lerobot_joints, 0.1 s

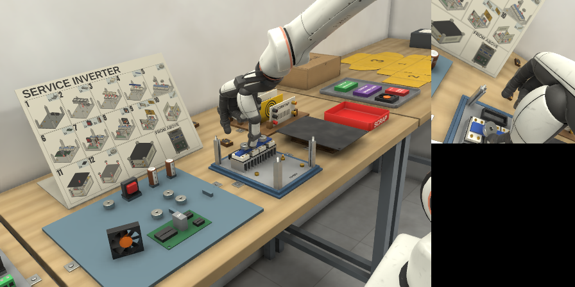R joints 19 2 123 5 14 -14, 607 -159 84, 11 -3 -99, 95 -28 11, 48, tips 16 18 176, 21 113 178, 8 62 105, -14 57 94, -31 56 84. Torso joints 445. Base. Camera 9 607 512, 60 -68 -42, -77 -63 -7
{"j1.pos": 19.1, "j2.pos": 1.5, "j3.pos": 123.1, "j4.pos": 5.3, "j5.pos": 14.1, "j6.pos": -14.4, "grip.pos": 35, "thumb_x.pos": 16.3, "thumb_y.pos": 18.2, "thumb_z.pos": 175.9, "index_x.pos": 21.0, "index_y.pos": 113.5, "index_z.pos": 177.9, "middle_x.pos": 8.5, "middle_y.pos": 61.7, "middle_z.pos": 105.0, "ring_x.pos": -14.1, "ring_y.pos": 56.9, "ring_z.pos": 94.1, "little_x.pos": -30.8, "little_y.pos": 55.6, "little_z.pos": 84.3, "t1.pos": 444.8, "forward.pos": 0.0, "left.pos": 0.0, "turn_left.pos": 0.0}

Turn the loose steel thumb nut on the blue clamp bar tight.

{"j1.pos": 16.3, "j2.pos": 3.4, "j3.pos": 121.1, "j4.pos": -4.1, "j5.pos": 14.4, "j6.pos": -3.1, "grip.pos": 36, "thumb_x.pos": 23.9, "thumb_y.pos": 16.2, "thumb_z.pos": 176.9, "index_x.pos": 21.0, "index_y.pos": 113.4, "index_z.pos": 178.0, "middle_x.pos": 8.4, "middle_y.pos": 61.8, "middle_z.pos": 104.8, "ring_x.pos": -14.2, "ring_y.pos": 56.9, "ring_z.pos": 93.7, "little_x.pos": -30.5, "little_y.pos": 55.6, "little_z.pos": 84.5, "t1.pos": 444.7, "forward.pos": -0.1, "left.pos": 0.0, "turn_left.pos": 0.0}
